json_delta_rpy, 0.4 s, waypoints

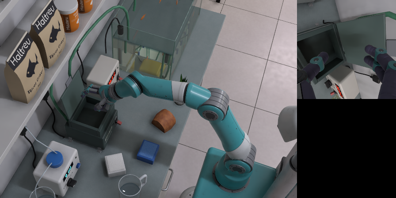R 629 30 271, 71 9 -70, 70 -20 68, 56, tips 0 -36 122, 10 34 123, -10 34 123. Camera 188 786 1526, 16 -55 -82, -94 -35 4

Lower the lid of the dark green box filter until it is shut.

{"arm": {"position": {"x": 62.9, "y": -27.2, "z": 40.3}, "rotation": {"roll": -10.7, "pitch": -5.7, "yaw": 8.0}, "grip": 0.53, "thumb": {"thumb_x": 0.0, "thumb_y": -0.2, "thumb_z": 0.2}, "index": {"index_x": 0.0, "index_y": 0.3, "index_z": 0.0}, "middle": {"middle_x": 0.0, "middle_y": -0.1, "middle_z": 0.0}}}
